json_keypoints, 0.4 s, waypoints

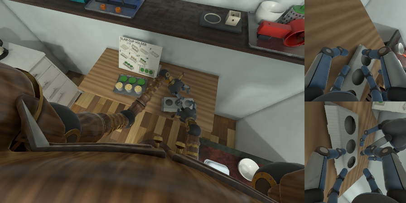R 511 -146 956, 79 16 -60, 55 -61 57, 84, tips 0 -52 179, 52 0 179, 0 52 179, -51 0 179. L 643 -125 934, 3 -67 -75, 10 -74 66, 64, tips 0 42 179, 42 0 179, 0 -42 179, -42 0 178. Camera 93 14 1822, 42 11 -90, 24 -97 0
{"right": {"points": [416.6, -164.8, 1027.7, 482.5, -114.1, 926.7, 539.9, -178.0, 985.8], "thumb": [0.0, -52.1, 179.1], "index": [51.7, 0.2, 178.9], "middle": [0.4, 51.7, 179.1], "ring": [-51.2, -0.5, 179.1]}, "left": {"points": [639.3, -44.6, 1023.4, 647.3, -155.6, 961.9, 638.9, -93.4, 906.0], "thumb": [0.0, 41.6, 178.9], "index": [42.0, -0.5, 178.7], "middle": [0.5, -42.1, 178.8], "ring": [-41.9, 0.3, 178.5]}}

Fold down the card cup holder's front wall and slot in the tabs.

{"right": {"points": [406.9, -137.4, 998.8, 474.4, -87.5, 898.5, 530.5, -151.5, 958.3], "thumb": [0.0, -51.4, 179.1], "index": [51.3, 0.2, 178.8], "middle": [0.4, 51.1, 178.8], "ring": [-50.9, -0.5, 178.8]}, "left": {"points": [640.2, -44.2, 1022.6, 648.1, -155.1, 960.9, 639.6, -93.1, 905.3], "thumb": [0.0, 41.7, 178.9], "index": [42.2, -0.5, 178.7], "middle": [0.5, -42.2, 178.8], "ring": [-42.0, 0.3, 178.4]}}
